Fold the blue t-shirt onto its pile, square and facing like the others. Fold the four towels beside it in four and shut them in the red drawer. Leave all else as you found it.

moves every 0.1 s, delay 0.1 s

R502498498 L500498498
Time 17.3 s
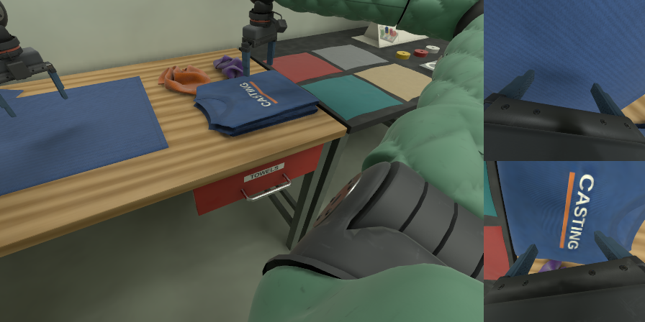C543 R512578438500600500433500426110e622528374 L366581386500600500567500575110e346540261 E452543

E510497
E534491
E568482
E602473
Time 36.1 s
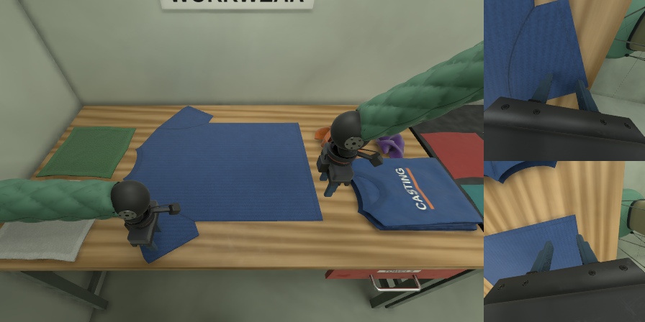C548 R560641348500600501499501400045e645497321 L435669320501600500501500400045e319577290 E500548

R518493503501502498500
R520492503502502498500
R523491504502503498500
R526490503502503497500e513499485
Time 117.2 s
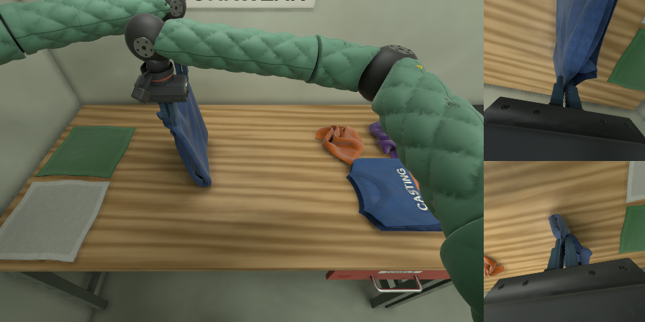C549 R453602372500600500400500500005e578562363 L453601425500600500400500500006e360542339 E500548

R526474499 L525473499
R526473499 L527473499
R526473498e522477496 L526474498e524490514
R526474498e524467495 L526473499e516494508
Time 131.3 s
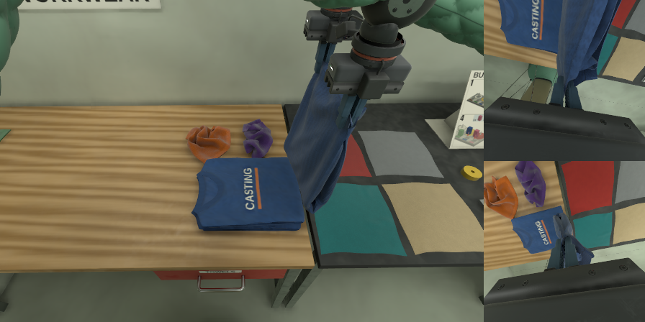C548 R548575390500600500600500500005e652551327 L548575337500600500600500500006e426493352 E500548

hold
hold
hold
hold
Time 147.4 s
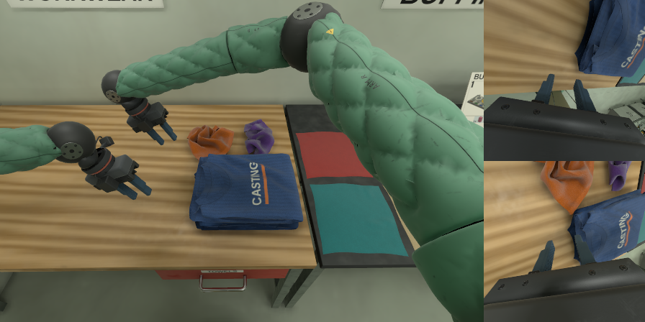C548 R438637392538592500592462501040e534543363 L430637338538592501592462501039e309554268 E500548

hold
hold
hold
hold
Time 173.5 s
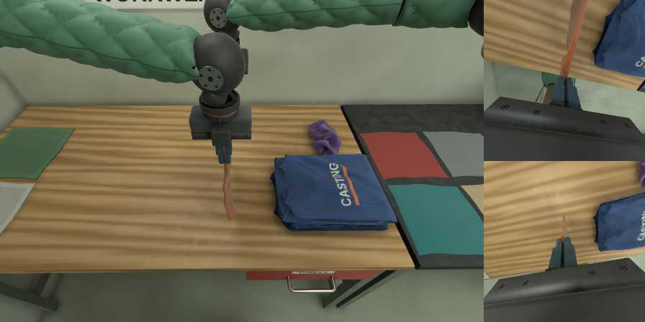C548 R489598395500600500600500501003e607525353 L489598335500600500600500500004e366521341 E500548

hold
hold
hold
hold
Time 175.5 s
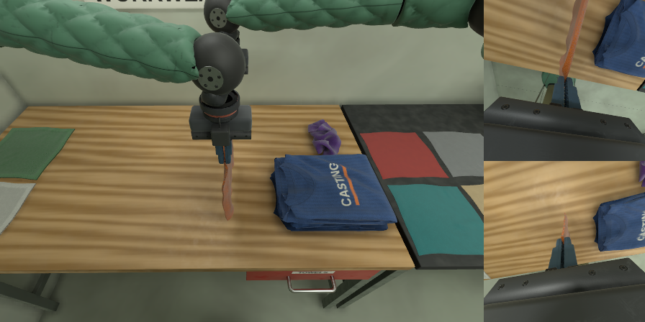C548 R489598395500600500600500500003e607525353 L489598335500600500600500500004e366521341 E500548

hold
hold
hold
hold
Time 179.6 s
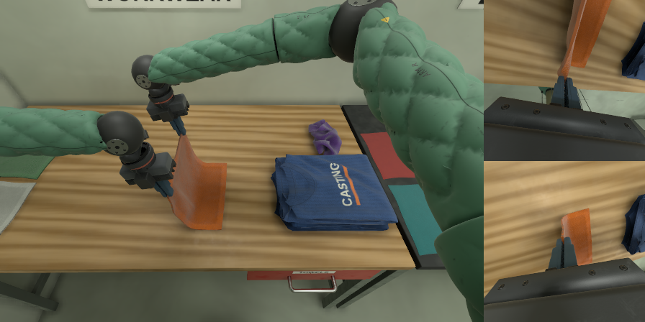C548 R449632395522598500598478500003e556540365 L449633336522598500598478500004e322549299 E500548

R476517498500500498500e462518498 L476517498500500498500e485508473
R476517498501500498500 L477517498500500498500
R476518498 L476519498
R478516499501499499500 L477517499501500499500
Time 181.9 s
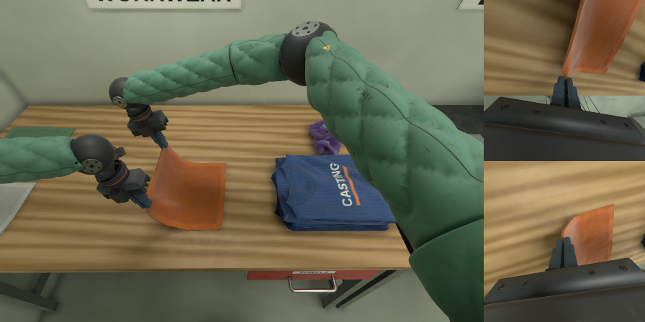C548 R432646395526597500597474501003e534551363 L432646336526597500597474500004e313555278 E500548

R520497500500500512500e535503506 L521497498500500512500
R524497500500500515500 L525497498500500515500e526495555
R526497499499500516500 L526497498500500516500e534494561
R525497499499500516500 L525497498500500516500e538494560
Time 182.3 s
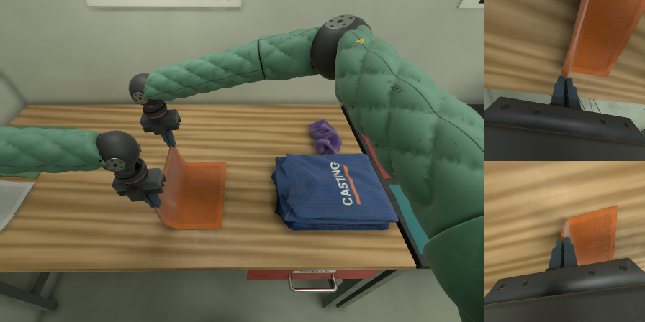C548 R440645395508600501600492501003e550550365 L440645335509600500600491500004e320554294 E500548

R524500498500500515500 L524500497500500515500e540498556
R523500499500500515500 L524501497500500515500e544499556
R524503498500500515500 L525504498500500515500e547501555
R525507499500500514500 L525506499500500514500e548502550
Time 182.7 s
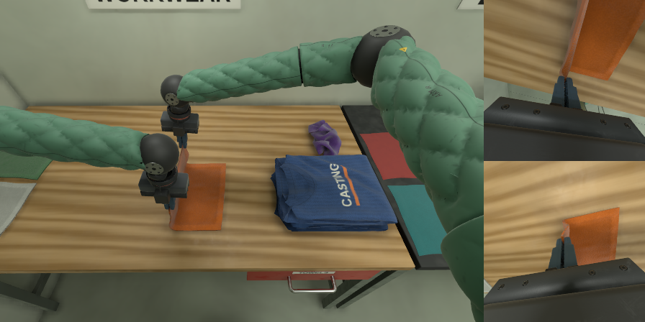C548 R449646394487599500599513501003e571554365 L449647334487599500599513500004e336553318 E500548

R525508500500500513500 L524508500500500513500
R524508500500500513500 L524509499500500513500
R523510498500500514500 L523511498500500514500
R522510499500500514500 L522510498500500514500
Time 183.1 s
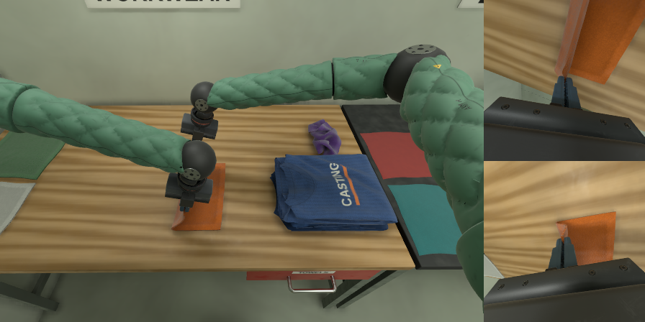C549 R458650394469595500595531501003e590561361 L459650334469595500595531500004e356553337 E500548

R521512499500500514500 L521512499500500514500
R520513499500500514500 L520513499500500514500
R519515499500500515500 L519514499500500514500e553512525
R520515499500500515500 L520515499500500514500e553512523
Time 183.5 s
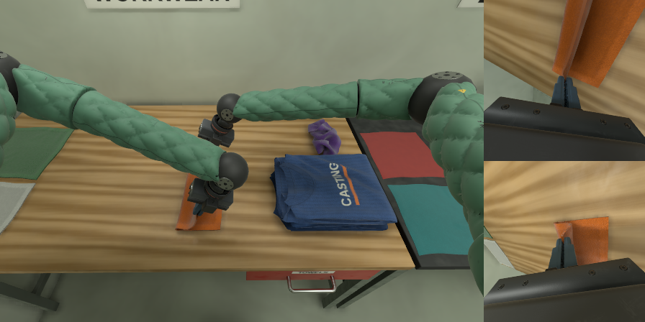C549 R466655394451587500587549501003e606572354 L466656334450587500587550500003e377558350 E500548

R519516499500500514500 L519516499500500514500
R517516499500500513500 L518517498500500513500
R516518499500500513500 L517518499500500512500e553507515
R514517499500500512500e517535479 L514517499500500512500e554498514
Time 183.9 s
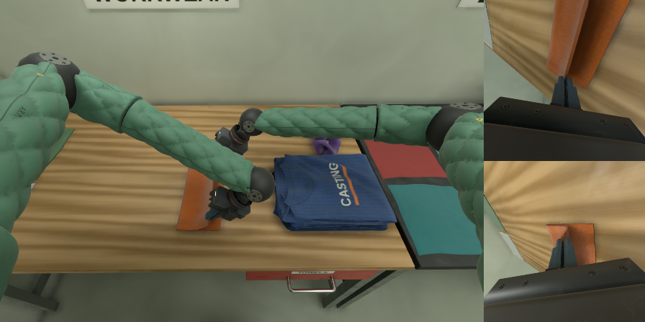C549 R473663394435576500576565501003e619585345 L474663334435576500576565500003e398564359 E500548

R511515499500500510500e511530482 L511514500500500510500e544499510
R507509500500501507500e506522487 L508510499500500506500
R503506499500501504500 L503506499500500503500
hold
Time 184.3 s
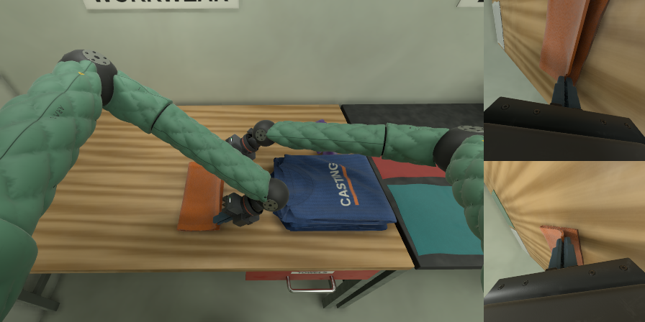C549 R477669394426567500567574500003e625596338 L478669334426567500567574500003e415564363 E500548

hold
hold
hold
hold
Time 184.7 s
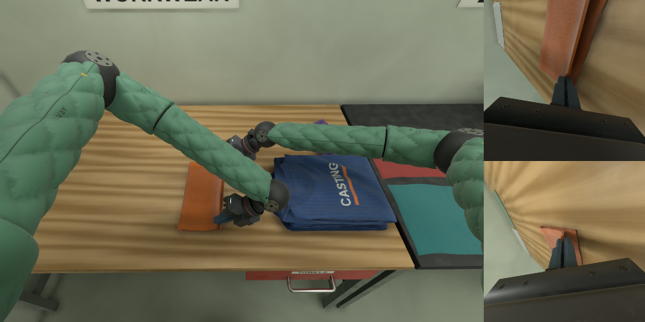C548 R478669394426567500567574500003e626597337 L478669335426567500567574500003e417565363 E500548

R498498499 L498499499
R497498498
hold
R498499499
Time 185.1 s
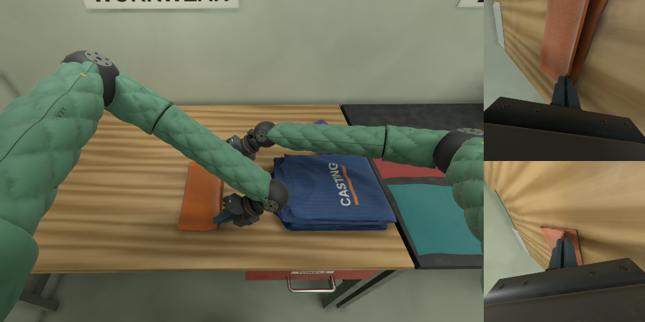C548 R477669394425567500567575500003e626597337 L478669335426567500567574500003e416565363 E500548

hold
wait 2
R499497499500500500514 L499498499500500500514
R499497498500500500519 L499497499500500500519
R499497499
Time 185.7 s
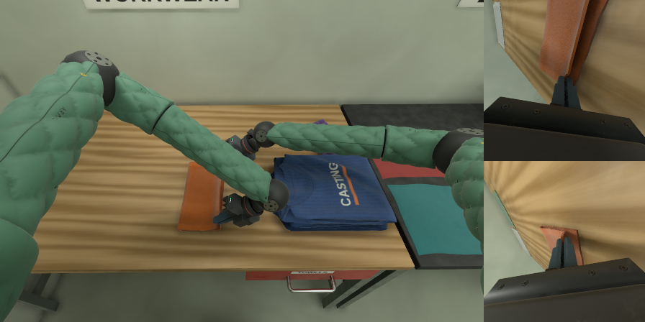C548 R477669394425567500567575500003e625597337 L478669335426567500567574500003e416565363 E500548

R499498499
R499498499
R500497498500500499500 L500498499500500499500
R506492499500500495500 L507492499500500496500
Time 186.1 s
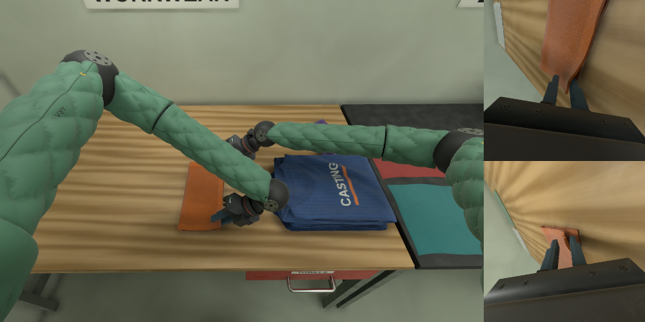C548 R477668394425567500567575500022e626597337 L478669335426567500567574500022e416565363 E500548

R513485499501500492500 L514486499500500492500
R517480500501500489500 L515481499500500488500
R516482498500500488503e499470511 L510481499500500486500
R512483500498502488503 L502481502499502486500
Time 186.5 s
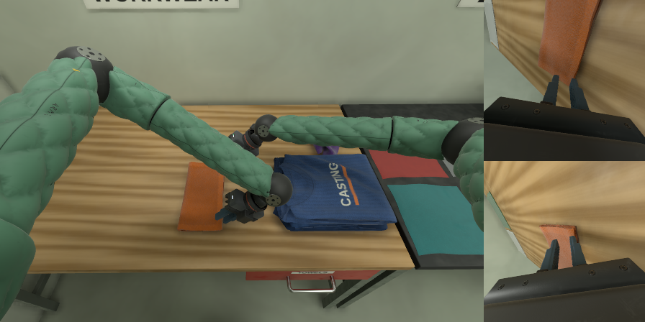C549 R482664394432573500573568500022e628589339 L482664334432574500574568500022e413562362 E500548

R509486500496504490504 L494484504497504487504
R507488501495506491500 L488486506496507488500
R507489501494509492503 L485487508495509489507e461485489
R506489502493511493500e492489507 L482488510494511490500
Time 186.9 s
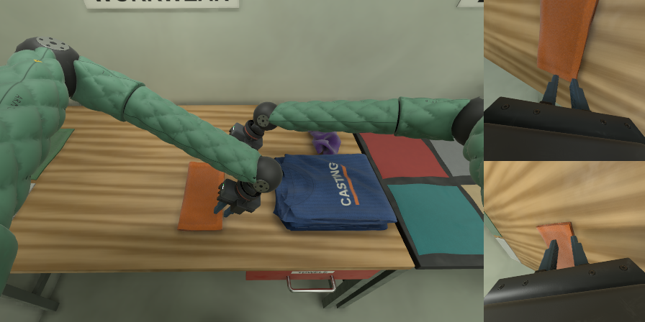C548 R487658395444583500582556493026e628577343 L481657336448585500585552493026e399556359 E500548

R506491502493512494503e492490506 L479489512493513490500
R504490502492513495500e492488506 L477488514493515490500
R503494501492515495500e492493506 L476492514493516491505
R502493502492516495500 L476492516494516491500
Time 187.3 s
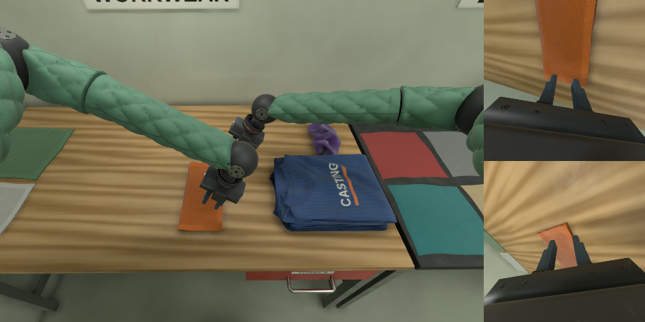C548 R489655396451587500584547473032e627572345 L473653342461592500589538473029e382549353 E500548

R502494502492516494504 L476493517494517492500
R502495501492516494500 L477494517495517492500
R502495501493516495500 L480495517496517492500
R502497500493516494500 L481496517496516492500
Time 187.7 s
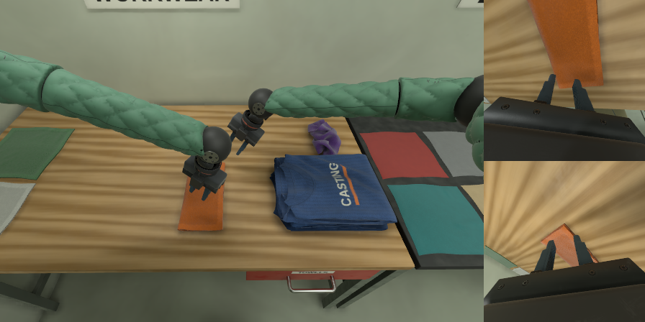C548 R491653397458591500578537450036e625568347 L464651349472596500583524450034e365546344 E500548

R501498499494515494500 L483497516497516493500
R499499499494515493500e483492510 L484499517497516493500
R499500499495515493500 L485500517498516493500
R498499500495516492500 L484500518498517492500
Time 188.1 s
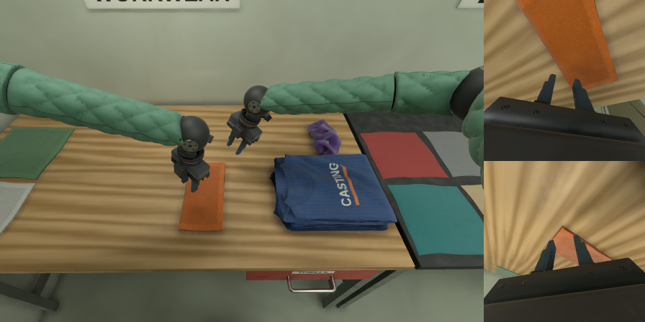C548 R491653397465594500568525431036e621564349 L457650356483598500571512431034e353545335 E500548

R498500498495516492500 L484500519498517493500
R497500499495517492500 L484501521499518493500e484500486
R496502499496517492500 L486501521499518493500
R496502499497517492500 L486501522500518493500
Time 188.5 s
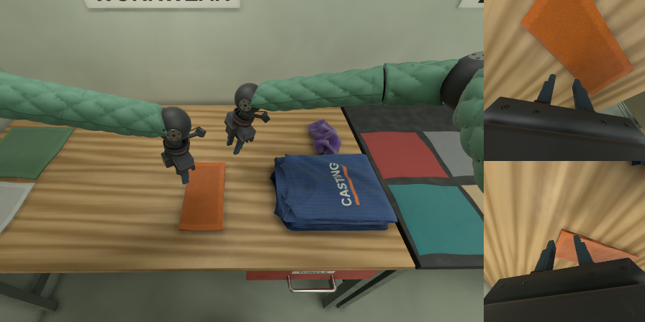C548 R490653397476597500551513415036e615561352 L450651364493600500553503415034e345545328 E500548

R496503498497517492500 L487502522500517494500
R494502499497517493500 L488503523500517495500
R493503499498516494500 L490503523501516495500
R493504499499514495500e478500508 L492504524501515496500
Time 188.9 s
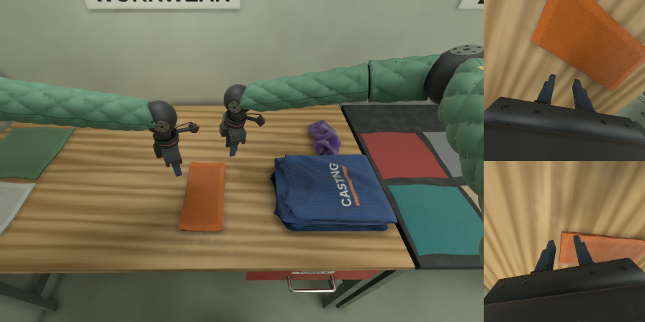C548 R488655397487599500530504405036e608559356 L445653374502600500531499405034e340546323 E500548

R494504499499513496500 L495504524501513497500e505505506
R493504498499511497500 L499505525501511498500e512504512
R491507498499510499500 L503507525501509499500
R487514497500508500500 L514517525501508500500
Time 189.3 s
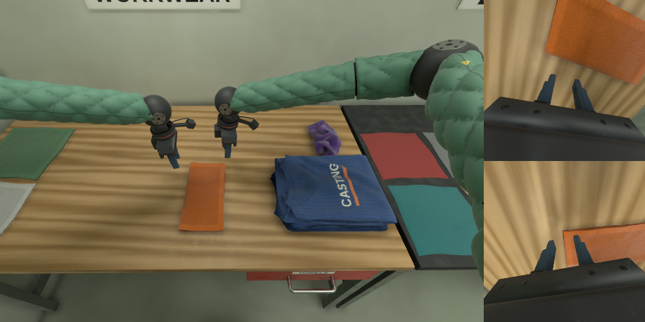C548 R485657397493600500512501401036e601558358 L442655384507600500512499401034e341547323 E500548

R485514499500507500500 L524520526501507501500
R486516498500505500500 L526522521501505501500
R490511498500503500500 L520516515501503500500
R494504498 L511507507
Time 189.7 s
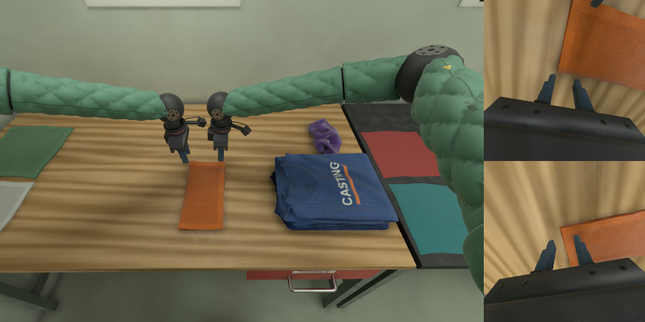C549 R479662397493600500502500400036e595562359 L449662395507600499502499400034e350550332 E500548

R498500498
hold
hold
hold
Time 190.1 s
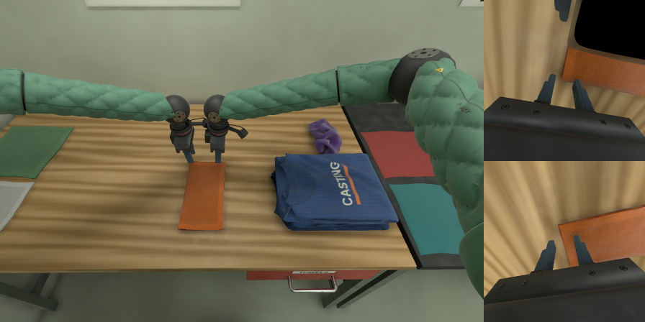C549 R477664396494600500500500400036e594563360 L452664396507600500500500400034e353552334 E500548

hold
R502499499 L501499500
R503499500 L502498500
L502498499
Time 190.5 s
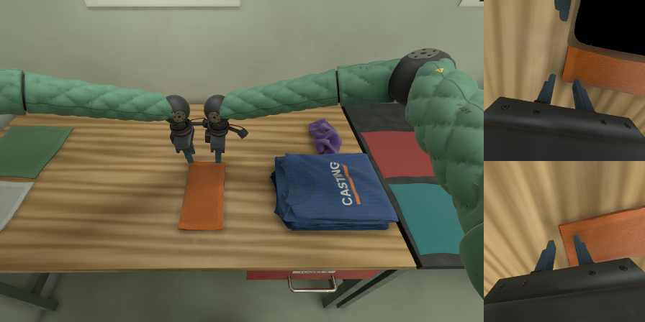C549 R477664397493600500501500400036e594563360 L452664397507600500501500400034e353552334 E500548

R502498499
hold
hold
R501504498496500500500 L502504498495500500503
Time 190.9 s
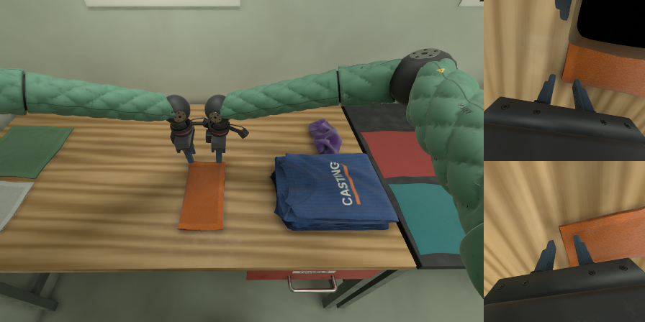C549 R478664397493600500501500400036e594563360 L452664397507600500501500400034e353552335 E500548

R502510497492500500503 L503509496491500500504
R502513497489500501500 L505513496490501500500
R502512497490500501500 L505512496490501500500
R501510497494499500500 L503509496
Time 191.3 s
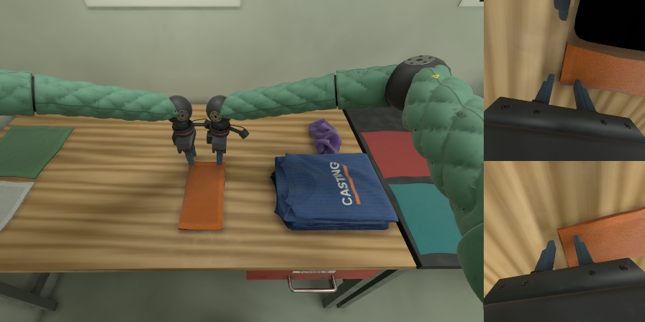C549 R478667396493599490501490400036e593567359 L453667396507599490500490400038e356555337 E500548

R500507497 L501505498
R500504498500500500500 L500504498500500501500
R501504499 L501505498
R502505500 L501505499
